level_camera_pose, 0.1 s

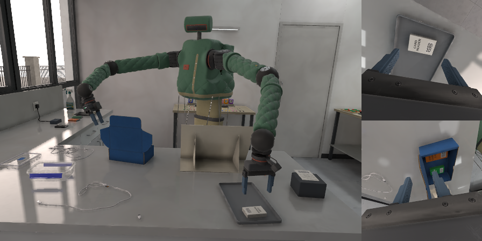R -490 352 1416, 40 91 -9, 28 -2 96, 46. L 316 477 865, 0 100 1, -99 0 -16, 95. Base. Camera 590, 1 23 97, 100 -2 0
R377588604540591491528498596046 L579619466500600501401500484095 B500500500

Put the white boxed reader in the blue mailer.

L579620466500600500401500484095
